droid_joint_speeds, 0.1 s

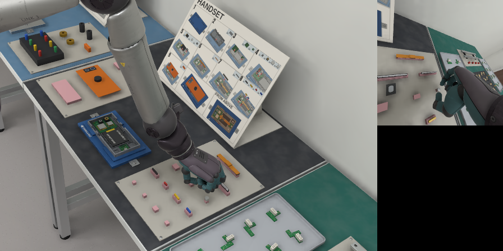R joints 37 72 6 90 25 -21 -21, 528 -305 46, 0 1 -100, 73 -68 0, 10, tips 18 29 106, 18 65 108, 6 44 74, -10 40 66, -21 39 60. Torso joints 865. Base. Camera -64 -952 979, 48 59 -64, 81 -58 7

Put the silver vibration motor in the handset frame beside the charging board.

[-0.02, 0.07, -0.07, -0.14, 0.10, 0.07, 0.02, 0.90, 0.000, 0.000, 0.000, 0.000, 0.000, 0.000, 0.000, 0.000, 0.000, 0.000, 0.000, 0.000, 0.000, 0.000, 0.000, 0.000, 0.000, 0.000, 0.00]
